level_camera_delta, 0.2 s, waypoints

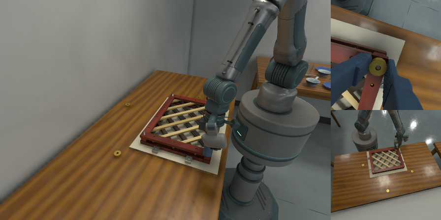R 165 504 472, -2 100 -9, -36 -9 -93, 26. Base. Camera 576, 1 56 83, 100 -2 0

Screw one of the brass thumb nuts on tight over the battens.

R493500504500556501491 B500500500
